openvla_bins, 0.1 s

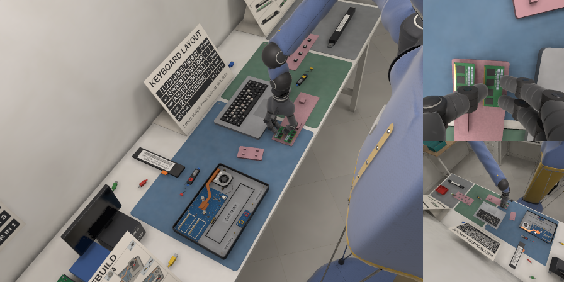R 282 -51 1559, 14 63 76, -85 -33 42, 14, tips 0 -19 176, 15 18 178, -15 18 178. Base. Camera 1239, -14 -63 -77

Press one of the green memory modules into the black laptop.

128 128 128 128 128 128 24 128 128 128 128 128 128 128 128 128 128 128 128
